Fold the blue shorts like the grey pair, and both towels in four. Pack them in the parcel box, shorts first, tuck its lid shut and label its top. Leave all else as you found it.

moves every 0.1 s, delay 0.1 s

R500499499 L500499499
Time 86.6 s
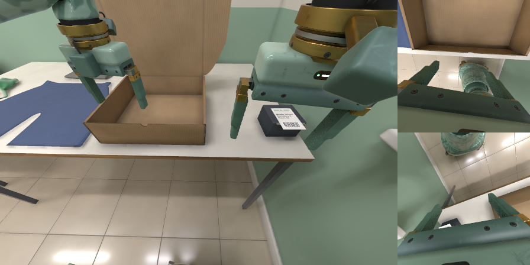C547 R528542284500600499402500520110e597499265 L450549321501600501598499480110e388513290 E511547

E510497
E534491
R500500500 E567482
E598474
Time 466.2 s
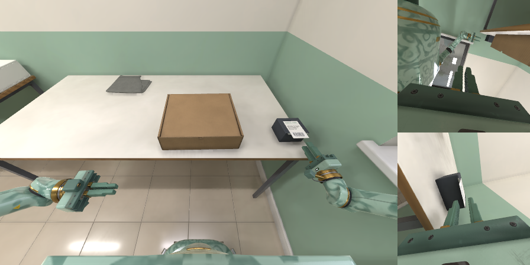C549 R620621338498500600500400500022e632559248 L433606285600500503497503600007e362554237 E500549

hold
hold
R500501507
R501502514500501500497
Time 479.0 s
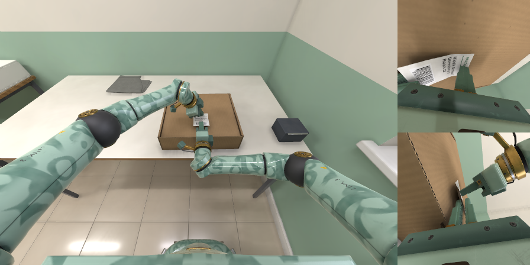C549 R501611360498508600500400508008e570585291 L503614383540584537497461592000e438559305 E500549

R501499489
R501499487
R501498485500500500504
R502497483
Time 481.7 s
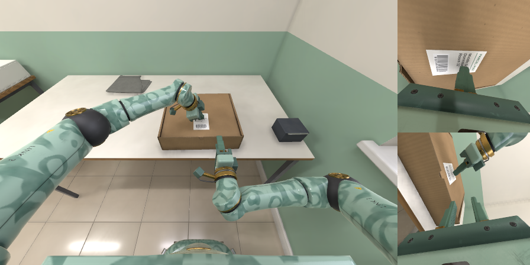C549 R518602329497509600500400509035e591591277 L503613374539586534497465594000e432558304 E500549

R509496492 L500505498499501500500
R506498495 L500503499
R503499497500500500500
R501499499
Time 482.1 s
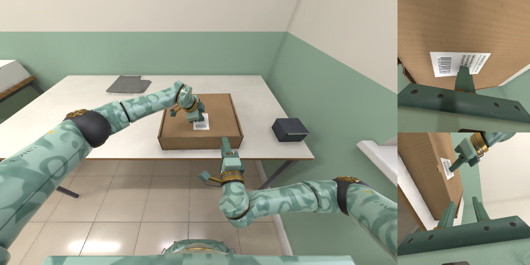C549 R522600325498508600500400508040e595590275 L503614373539586533498466594000e431559304 E500549

hold
hold
L500499497
L500496494
L500494490
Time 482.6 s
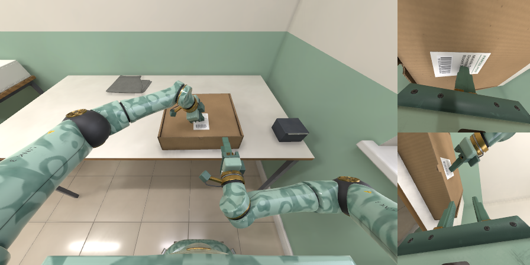C549 R522600325498508600500400508040e596590274 L503614373539586533498466594000e431559304 E500549

L500492487499499501500
L500498482496499502500
L500504479493499503500
L500506486495499503500
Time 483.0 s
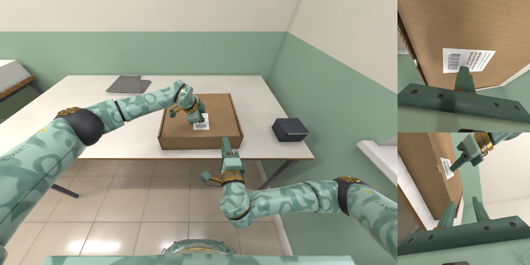C549 R522600325498508600500400508040e596590274 L503612368537587532497467594000e428557304 E500549

L500505494
L501505498
L500504499
hold
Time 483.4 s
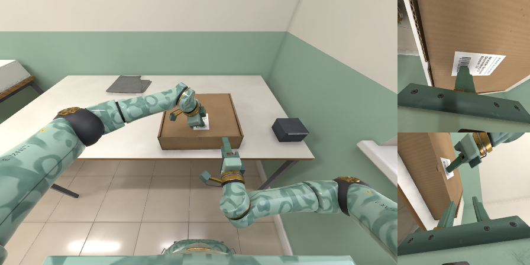C549 R522600325498508600500400508040e596590274 L503615364534590527497472596000e428558304 E500549

hold
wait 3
L500496499
L499490499
L498485499
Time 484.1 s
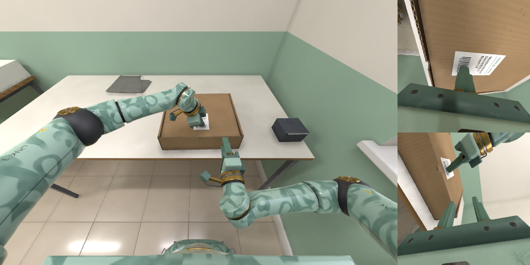C549 R522600325498508600500400508040e596590274 L503614363534590527497472596000e428557304 E500549

L496484498500500500510
L495484497499501498508
L494483496499501497500
L492483494499501497505
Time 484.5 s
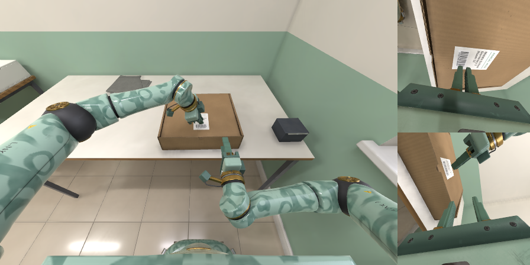C549 R522600325498508600500400508040e596590274 L502608363536590526497473596007e425554305 E500549

L489483492499501497511
L485483490500501496500
L482483488500501496506
L479482486499501497500
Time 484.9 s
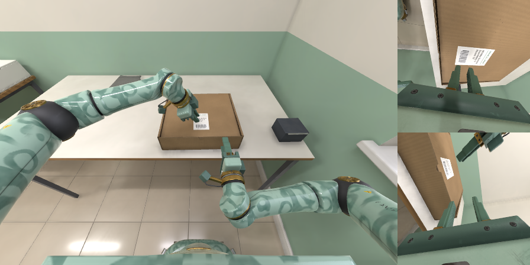C549 R522600325498508600500400508040e596590274 L496599359541587526497473596023e416552303 E500549

L477482485499501497506
L474482483499501496500
L472482481499501496505
L469481480499501497500
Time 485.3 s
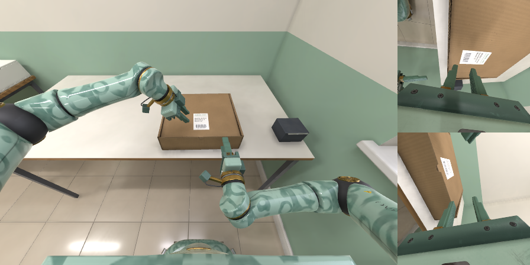C549 R522600325498508600500400508040e596590274 L487592353545586525497474596029e403550298 E500549

L467481479499501497506
L465481477498501496500
L466482477498502497500
L478489486499501498500
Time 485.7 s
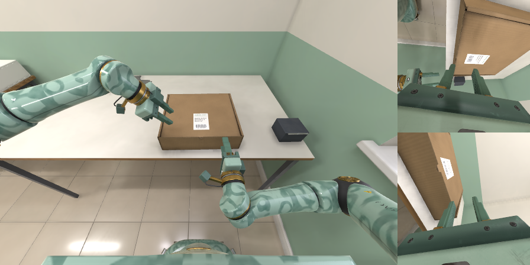C549 R522600325498508600500400508040e596590274 L471583343551583523497475597040e388547288 E500549

L493496495
hold
hold
L500499500
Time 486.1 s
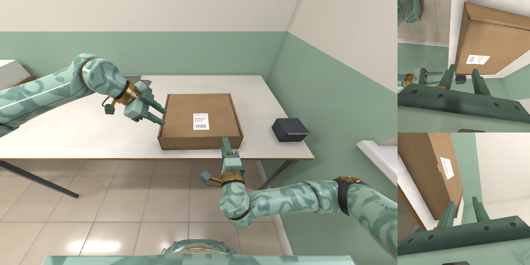C549 R522600325498508600500400508040e596590274 L467581340552583522497476597040e382546283 E500549

hold
hold
hold
hold
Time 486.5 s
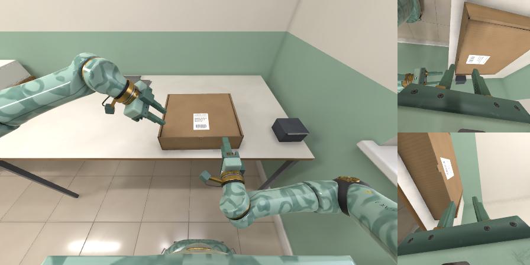C549 R522600325498508600500400508040e596590274 L467581340552583522497476597040e383546284 E500549

hold
hold
hold
hold
